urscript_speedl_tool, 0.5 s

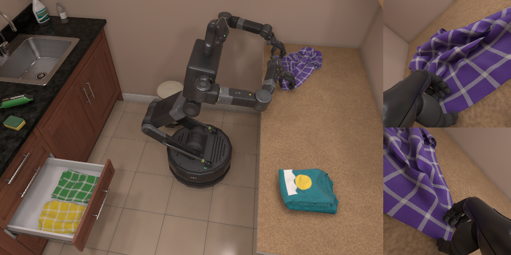R 571 1295 1457, 2 100 0, 100 -2 8, 33, tips 15 24 124, 21 73 126, 4 72 125, -13 73 122, -28 75 109. L 576 1295 1770, 2 100 0, -99 2 13, 35, tips 15 -23 124, 21 -73 126, 4 -72 125, -13 -73 122, -28 -75 110. Base. Camera 2130, -2 76 65, 100 3 0

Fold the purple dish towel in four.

speedl(in_tool([0.000, -0.001, -0.001, 0.00, 0.00, 0.00]), a=5) # right
rq_move(169) # right
set_thumb([0.001, 0.007, -0.001]) # right
set_index([0.000, -0.008, -0.001]) # right
set_middle([0.000, -0.005, 0.001]) # right
set_ring([0.000, -0.007, 0.000]) # right
set_little([0.000, -0.007, 0.000]) # right
speedl(in_tool([0.000, 0.000, 0.000, 0.00, 0.00, 0.00]), a=5) # left
rq_move(170) # left
set_thumb([-0.002, -0.005, 0.000]) # left
set_index([0.000, 0.009, -0.003]) # left
set_middle([0.000, 0.005, 0.000]) # left
set_ring([0.000, 0.005, 0.000]) # left
set_little([0.000, 0.004, -0.001]) # left
set_base([0.000, 0.000, 0.000])
